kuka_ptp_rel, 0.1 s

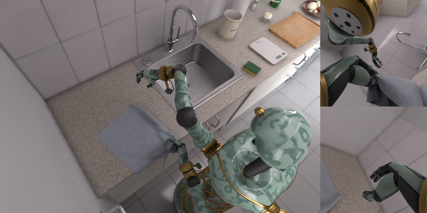R joints 153 15 -119 98 -93 71 95, 141 -562 1127, 20 -28 -94, 54 -77 34, 36, tips 13 15 104, 18 64 105, 4 64 105. L joints 85 -20 69 98 -67 41 -41, 162 -296 996, -4 -94 -33, 19 32 -93, 0, tips 11 -35 105, 18 -40 105, 3 -39 106. Torso joints 627. Camera 453 -81 1867, -35 -39 -85, -80 60 5

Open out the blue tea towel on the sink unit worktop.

R: PTP_REL {A1 -0.23, A2 -0.12, A3 0.51, A4 1.16, A5 0.49, A6 -0.49, A7 -0.98}
L: PTP_REL {A1 -0.69, A2 0.02, A3 -0.55, A4 -0.45, A5 -1.02, A6 0.11, A7 0.49}
L: GRIP(0.5)
SET_torso({t1 -8.3})
